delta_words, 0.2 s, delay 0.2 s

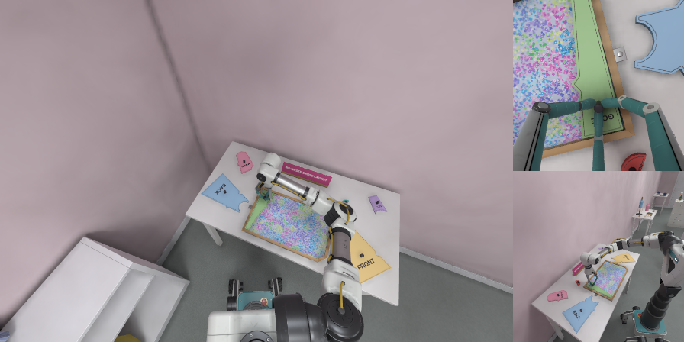R 45 1030 509, -7 99 -12, -37 9 92, 9, tips 0 -11 199, 10 6 199, -10 6 198. Base. Camera 1062, 0 83 56, 100 0 0

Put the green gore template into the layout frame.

R left 3 down 2 away 4 tipaway 2 tipright 1 close 1t500516494i479488490m520487491 B500500500
